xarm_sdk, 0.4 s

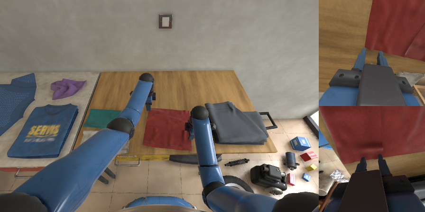R 488 -181 827, 5 0 -100, 100 -3 5, 37. L 673 66 854, 0 0 -100, -100 3 0, 36. Base. Head 0 52. Camera 106 0 1576, 62 0 -79, 0 -100 0
right.set_servo_cartesian([488.1, -180.5, 827.1, 177.0, -0.1, 88.4])
right.set_gripper_position(330)
left.set_servo_cartesian([673.2, 65.8, 853.8, -179.9, -0.1, -91.6])
left.set_gripper_position(325)
base.move(0.0, 0.0, 0.0)
head.move(-0.1, 51.7)

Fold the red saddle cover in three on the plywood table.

right.set_servo_cartesian([498.3, -191.1, 853.3, 174.5, -0.1, 88.4])
left.set_servo_cartesian([673.1, 65.8, 853.8, -179.9, -0.1, -91.6])
base.move(0.1, 0.0, 0.0)
head.move(-0.2, 51.7)
